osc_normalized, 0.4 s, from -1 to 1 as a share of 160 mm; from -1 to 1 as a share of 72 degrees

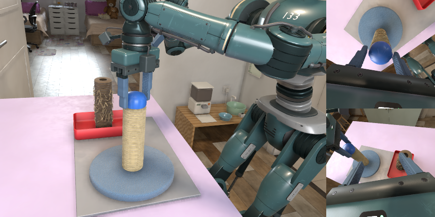R 541 -74 310, 69 36 -63, 46 -89 -1, 90. L 591 124 227, -1 0 -100, -85 -52 1, 65. Base. Camera 734 688 466, -33 -85 -41, -94 33 8

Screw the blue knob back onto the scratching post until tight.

[0.000, 0.000, 0.000, 0.000, 0.000, 0.000, -0.64, 0.000, -0.003, -0.001, 0.004, -0.006, 0.644, -0.19, 0.000, 0.000, 0.000]
